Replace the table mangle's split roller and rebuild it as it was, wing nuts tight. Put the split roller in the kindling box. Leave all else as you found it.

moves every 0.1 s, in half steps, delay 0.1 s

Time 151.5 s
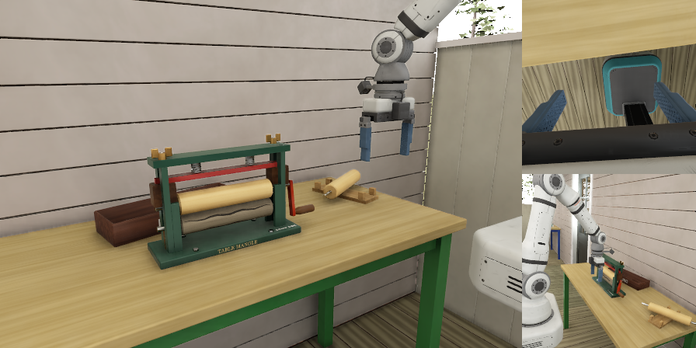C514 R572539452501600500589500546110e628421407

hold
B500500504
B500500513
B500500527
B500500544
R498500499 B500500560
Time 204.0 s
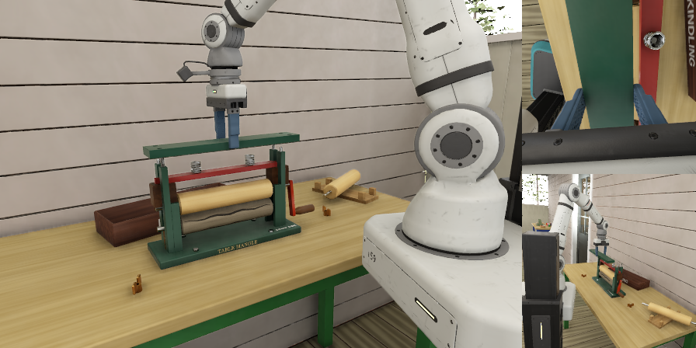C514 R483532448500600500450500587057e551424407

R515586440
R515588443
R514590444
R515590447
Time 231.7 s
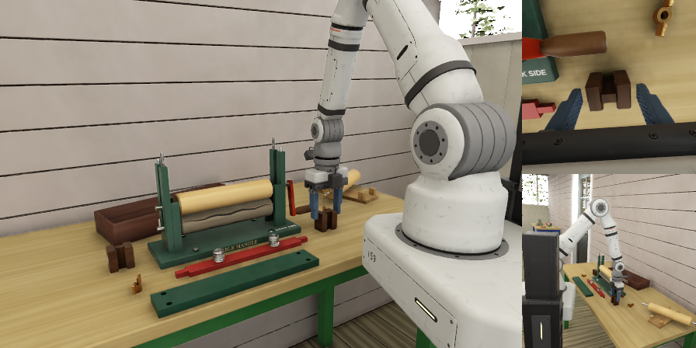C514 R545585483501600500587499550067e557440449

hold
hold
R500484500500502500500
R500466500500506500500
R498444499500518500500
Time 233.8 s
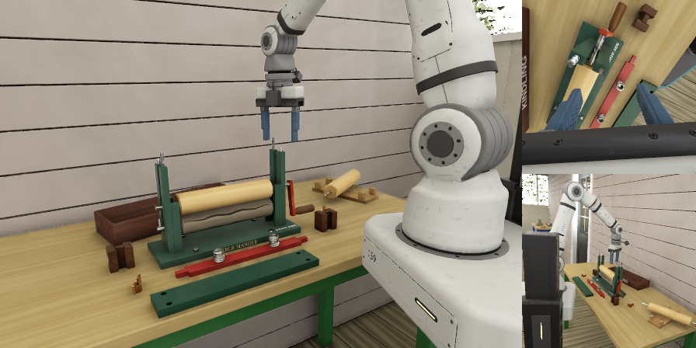C514 R509534476501600500584499446067e558424415

R426548483499538502500
R428554485501538503500
R433560485501538503500
R439562487500536500500
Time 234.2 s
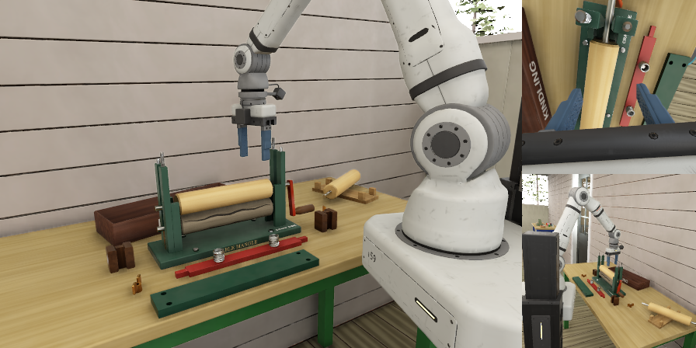C514 R495544473501600500569499428067e549427419

R445558489500534500500
R460546492499526502500
R476532496501516503500
R491516499
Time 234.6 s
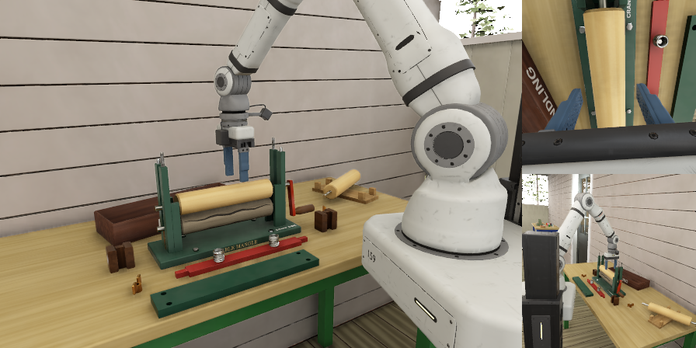C514 R485555471500600499551499414067e538433425

R498504499500502500500
hold
hold
R500510500
R500522500
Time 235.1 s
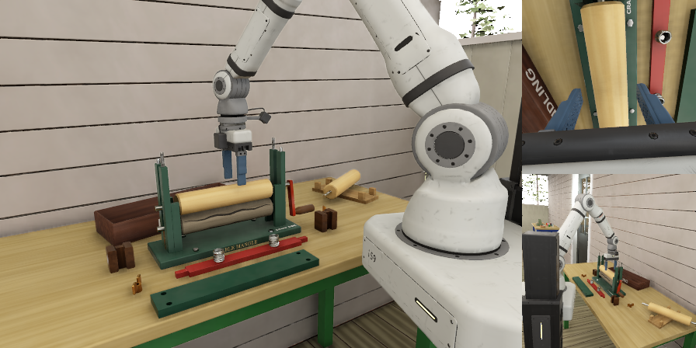C514 R485556470500600500550500413067e537435425

R500538500
R500546500
R500542500
R500530500
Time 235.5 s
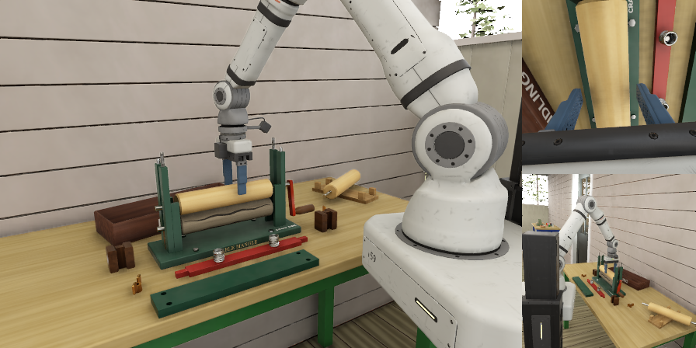C514 R485563470500600499550499413067e534437428

R500514500
hold
hold
R500498500500500500473
hold
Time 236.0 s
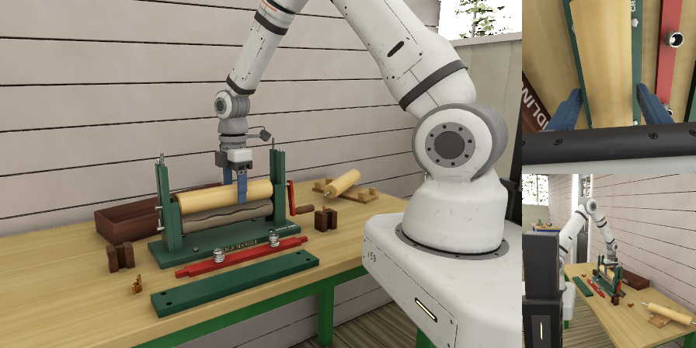C514 R485567470500600500550499413067e532439430

hold
hold
hold
hold
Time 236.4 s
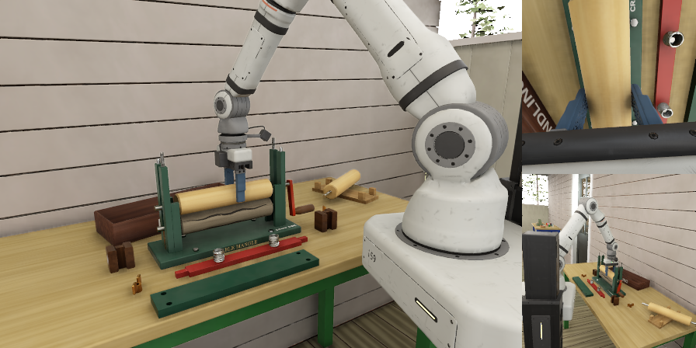C514 R485567470500600499550499413050e532439430

hold
hold
R500486500
R500468500
R500438500
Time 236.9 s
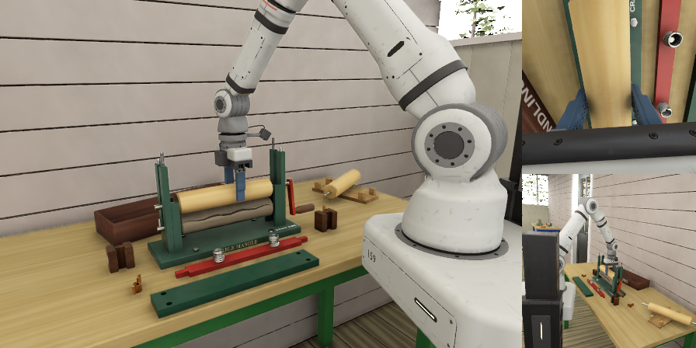C514 R484565470501600500550499413050e533438429

R501412498
R500402500
R500404500
R500406500
